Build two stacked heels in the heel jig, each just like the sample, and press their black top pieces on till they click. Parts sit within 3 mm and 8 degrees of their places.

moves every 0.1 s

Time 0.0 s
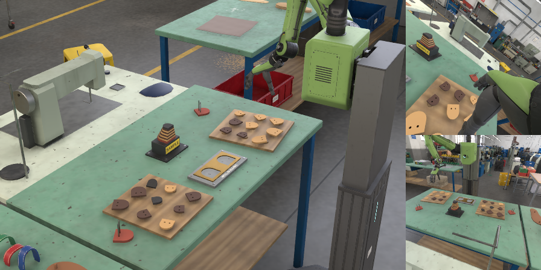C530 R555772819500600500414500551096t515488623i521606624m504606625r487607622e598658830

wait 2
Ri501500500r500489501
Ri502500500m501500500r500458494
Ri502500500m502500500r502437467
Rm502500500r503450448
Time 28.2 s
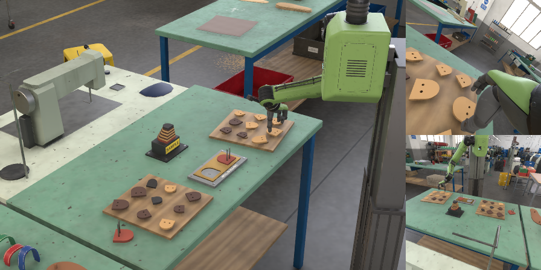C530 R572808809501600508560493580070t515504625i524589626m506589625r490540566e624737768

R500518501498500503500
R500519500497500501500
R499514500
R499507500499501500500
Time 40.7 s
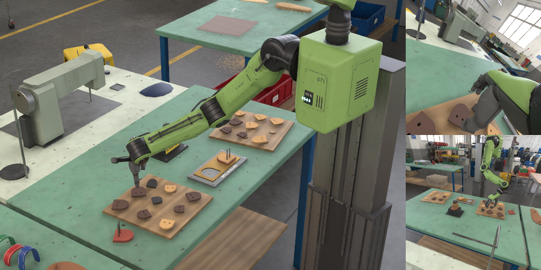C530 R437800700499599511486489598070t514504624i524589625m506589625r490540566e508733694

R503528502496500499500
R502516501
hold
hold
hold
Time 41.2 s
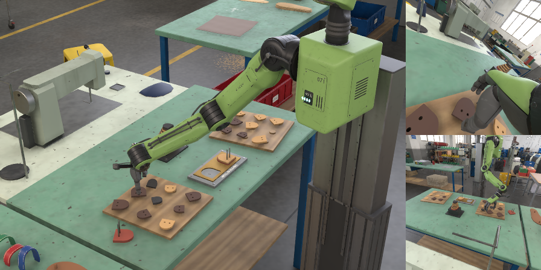C530 R437808700500600507486493599070t514504624i524589625m506589625r490540566e507734691

hold
R500509501499500500500
R500517501497500499500
R500518500497500500500
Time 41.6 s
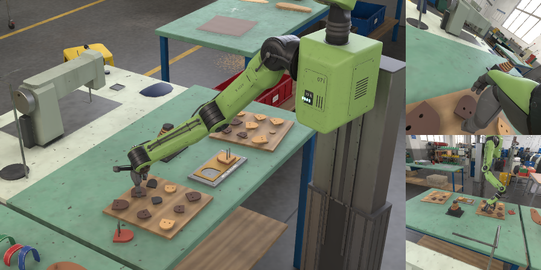C530 R437813700501600505486496599070t514504624i524589625m506589625r490540566e507734689

R500513500498500501500
R500507500
hold
R500500500500500500500
hold
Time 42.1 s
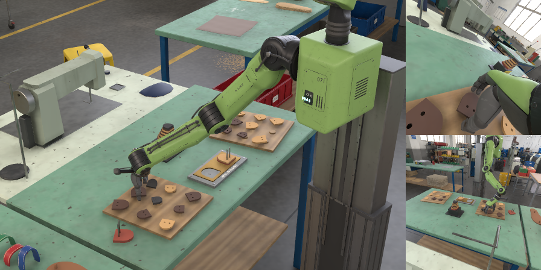C530 R437815700500600503486497599070t514504624i524589625m506589625r490540566e506734687

Rt501504500i500496500m500496500
Rt501505500i500495500m500495500
R501500501t500505500i500495500m500495500
Rt500505500i500495500m500495500
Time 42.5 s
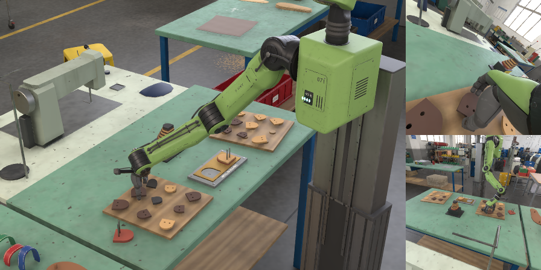C530 R437815700500600503486497599060t515509624i524584625m506584625r490540566e506734687

Rt500505500i500495500m500495500
Rt500504500i500495500m500495500
Rt500499500i500495500m500495500
Rt500505500i500498500m500498500
Rt501518498i499493499m500493498r500500498
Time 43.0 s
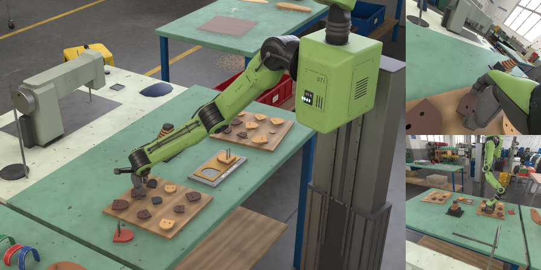C530 R437815700500600503486497599054t515510624i524579626m506579626r490540566e506734687

Rt502531494i499489498m500489497r500500497
Rt503533493i498485498m499486496
Rt503533492i498483497m499484495r500500497
Ri498482497m500483495r500500497
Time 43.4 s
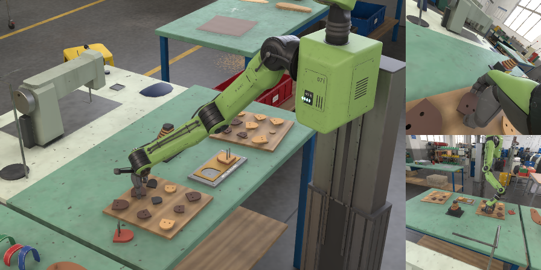C530 R437815700500600503486497599050t515514624i524579625m506579625r490540562e506734687

hold
Rm500484496r500500497
hold
hold
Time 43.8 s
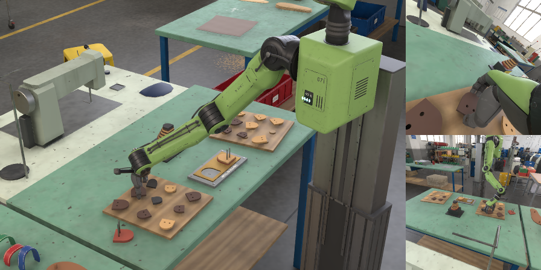C530 R437815700500600503486497599050t515514624i524579625m506579625r490541559e506734687

Rt502533492r500501498
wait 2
R500497500r500501499
R500483499503500500500
R500471499505500501500
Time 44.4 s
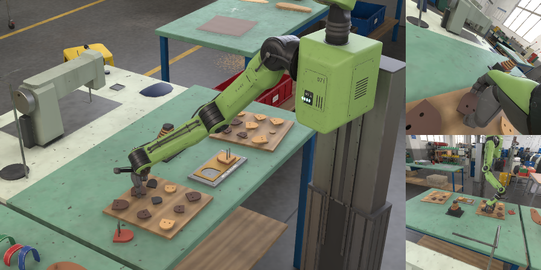C530 R437813700500600505486495599050t515514624i524579625m506579625r490542556e507734689

R500478499
R501492499
hold
hold
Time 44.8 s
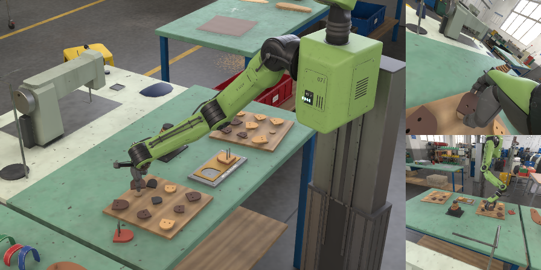C530 R437807700499600508486492599050t515514624i524579625m506579625r490542556e508734692

B499500499
B492500494
B479500483
R502499502500500500500 B464501470
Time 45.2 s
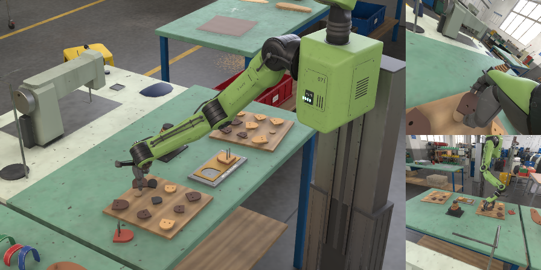C530 R440807705500600508488492599050t515514624i524579625m506579625r490542556e512734696

R504499505 B452502460
B444502455
B441503454
B443503455
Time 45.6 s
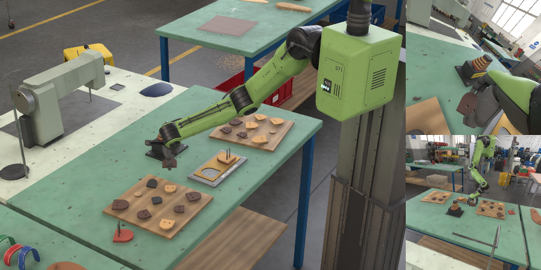C530 R469807740500600508501492600050t515514624i524579625m506579625r490542556e537734721

B451502462
B462501472
B475501482
R497500497
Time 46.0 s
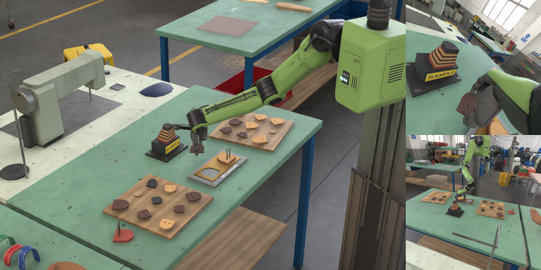C530 R492807763501600508510492599050t515514624i524579625m506579625r490542556e557734737

hold
hold
hold
hold
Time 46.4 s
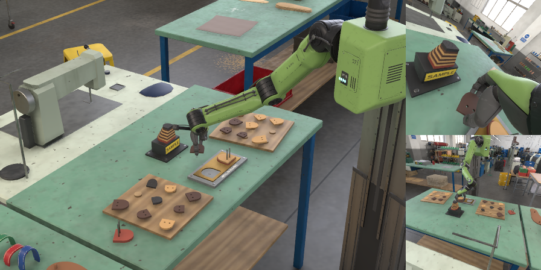C530 R490807762501600508510492599050t515514624i524579625m506579625r490542556e558734737

hold
hold
hold
R499499500
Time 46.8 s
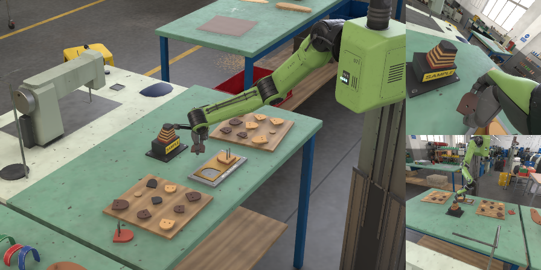C530 R491807762501600508510492599050t515514624i524579625m506579625r490542556e558734737

R501490503502499500500
R504479510505496501500
R509471524509488504500
R515470533512480506500
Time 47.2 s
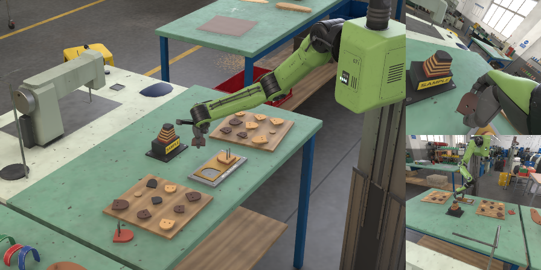C530 R492799767498599516502484599050t515514624i524579625m506579625r490542556e563731745

R521478528510473505500
R524489514506468502500
R525496497501466498500
R524499483497467495500
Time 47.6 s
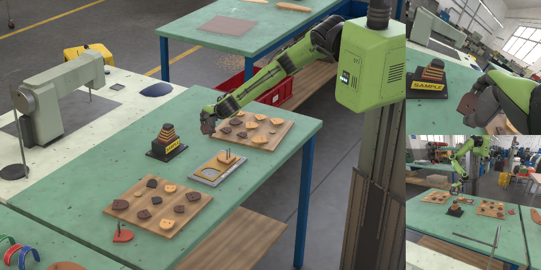C530 R502792775485597521460475588050t515514624i524579625m506579625r490542556e578715768

R525503470494468492500
R528507463492470490500
R530514465491475489500
R528519472493482491500
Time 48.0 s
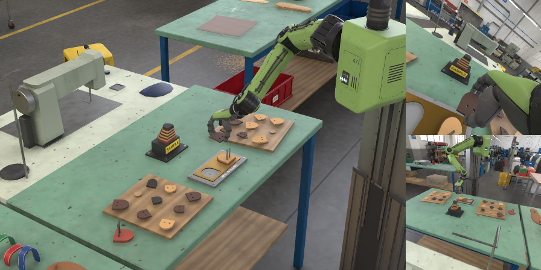C530 R513795760492600505423490563050t515514624i524579625m506579625r490542556e581701776

R519518484496491494500
R508512495498497498500
hold
hold
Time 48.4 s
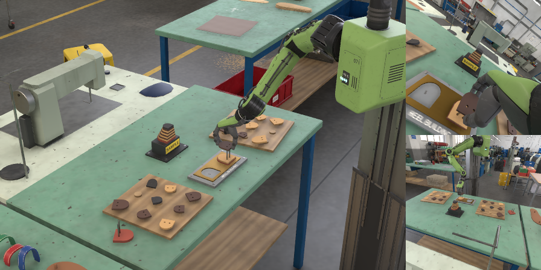C530 R518800756497600501418497557050t515514624i524579625m506579625r490542556e585704775

R500501500500500500500
hold
hold
R501500500
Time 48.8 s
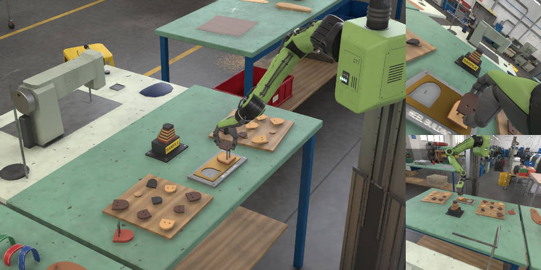C530 R518800756497600501418497557050t515514624i524579625m506579625r490542556e585705775

R501502500500501500500
R501503500
R500502500
R500502500
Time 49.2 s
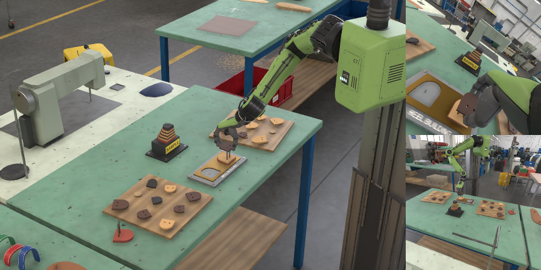C530 R518801756497600501418498558050t515514624i524579625m506579625r490542556e586706775

R500502500
R500502500500500500500
R500502500
hold
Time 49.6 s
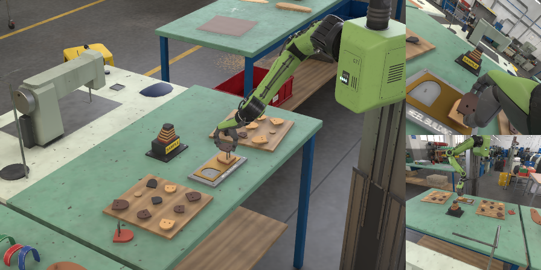C530 R518802756498600501418498558050t515514624i524579625m506579625r490542556e587707774

hold
hold
R500510500500499499500
R500520500499499499500
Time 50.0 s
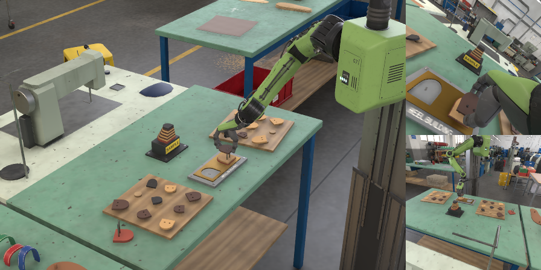C530 R518806756499600500418499557050t515514624i524579625m506579625r490542556e588709773

R500523499498500499500
R499520499499500499500
R499512499
hold
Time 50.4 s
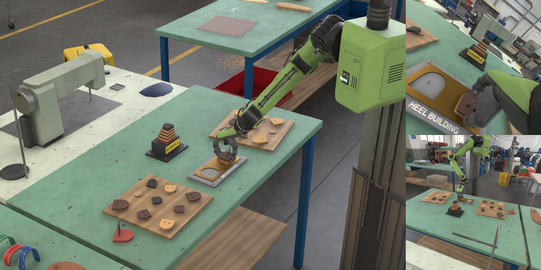C530 R518812756500600499418501557050t515514624i524579625m506578625r490542556e591718768

hold
Rt501525495i499487498m501488498r500501500
R500500500t500509499i500495499m500496499r500501500
Rt500499500i500501500m500501500r500499500
Rt501498500i500502500m499502500r500499500
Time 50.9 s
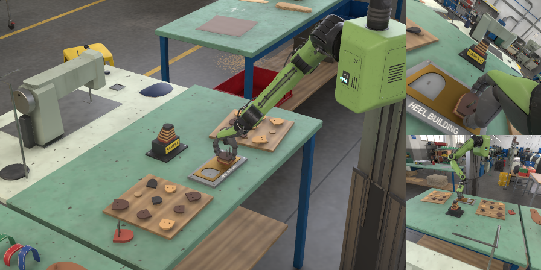C530 R518812756500600499418501557052t514512624i524579625m506579625r490543556e591718768

R501500500t501498500i500504500m500503500
Rt500497500i500504500m500504500
Rt500493500i500508500m500508500r500499504
Rt500495500i500505500m500505500r500498506
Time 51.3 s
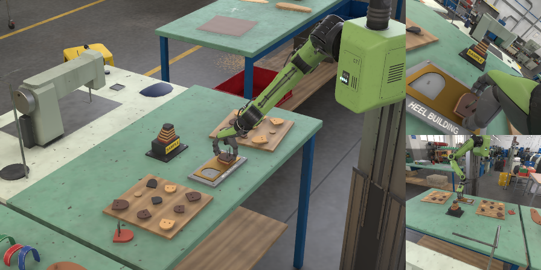C530 R518812756500600499418501557062t514508624i524585625m506584625r490542557e591718768

Rr500498506
Rt501500500r500499505
Rm501500500r500500504
hold
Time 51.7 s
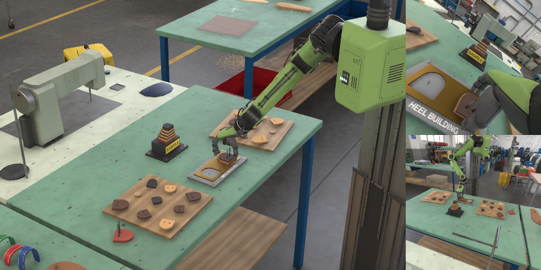C530 R518812756500600499418501557067t515505624i524588625m506587625r490540564e591718768

hold
hold
R500499500
R500494500
R500485500500500501500
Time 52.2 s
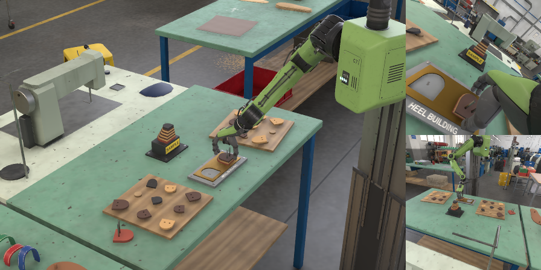C530 R518810756500600499418500557067t515505624i524588625m507587625r490540566e591717769

R498469502501501503500
R495458506502503504500
R484465519504511507500
R474479533507519510500
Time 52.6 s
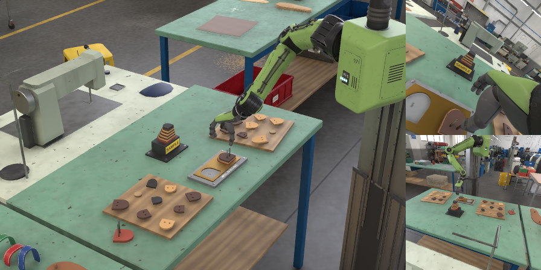C530 R513796762491600504425491566067t515505624i524588625m507587625r490540566e582701776

R473489540508525511500
R478494540507528510500
R481496535506529509500
R481497528505530507500
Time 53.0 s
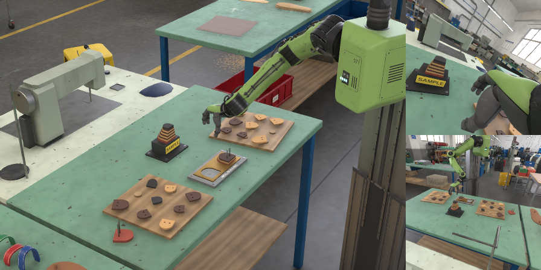C530 R503794779482596519460475588067t515506624i524588625m507587625r490540566e580710771

R481498517504531505500
R481499507501531503500
R482500495498531501500
R483502483495530498500
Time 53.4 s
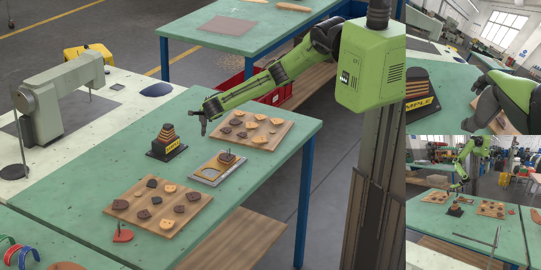C530 R495794780490596526504475597067t515506624i524588625m507587625r490540566e570725756

R485505468492527495500
R488509458489523494500
R492511463491516495500
R496511476493509497500
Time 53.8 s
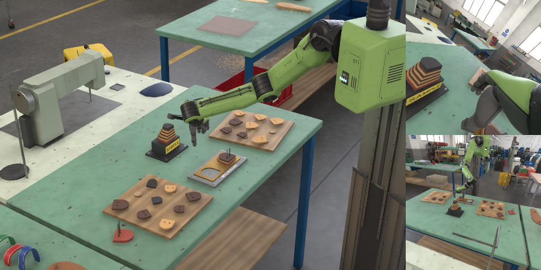C530 R491798765504599513532486594067t515506624i524588625m507587625r490540566e553731737

R500507489
hold
R500500500
hold
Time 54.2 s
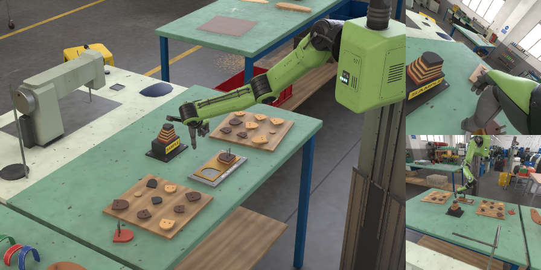C530 R491799763504599511533488594067t515506624i524588625m507587625r490540566e551731734

hold
B501500494
B502500483
B503500469
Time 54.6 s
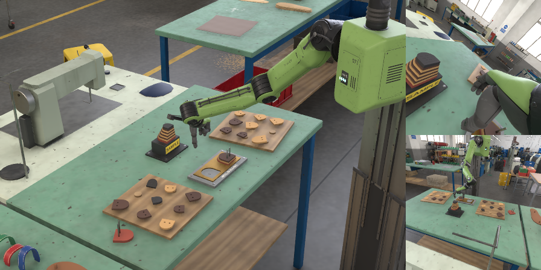C530 R493799767504599511536488593067t515506624i524588625m507587625r490540566e552731736

R501500502 B505500457
B506500447
B508500437
B509499431
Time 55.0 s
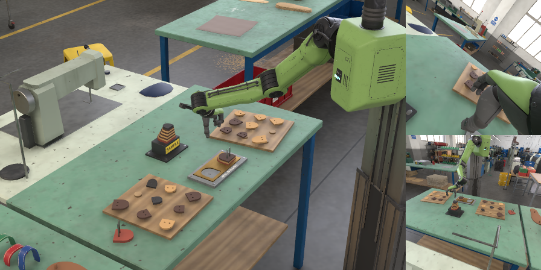C530 R508799787506599511550488586067t515506624i524588625m507587625r490540566e561731746

R500500500 B509499424
B510499420
B510499419
R501500500 B510499418
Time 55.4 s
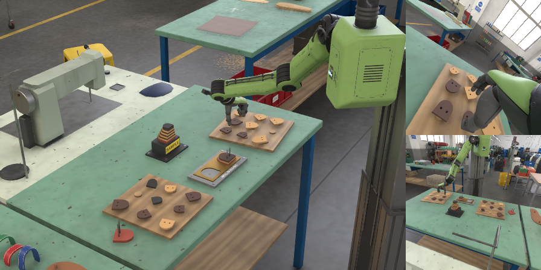C530 R534799811509599509568488572067t515506624i524588625m507587625r490540566e575731759

B510499421
B510499427
B509500433
R499499499 B508500442
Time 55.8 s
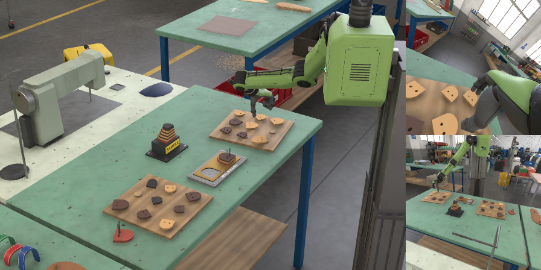C530 R562799827510599507581488557067t515506624i524588625m507587625r490540566e592731767

B506500452
B505500463
B504500476
R500499499 B502500489
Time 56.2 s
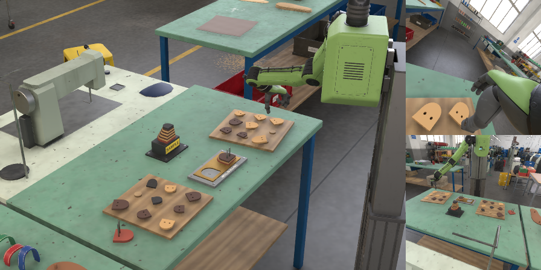C530 R576799832511599506586488549067t515506624i524588625m507587625r490540566e602731770

R498499499
hold
hold
hold
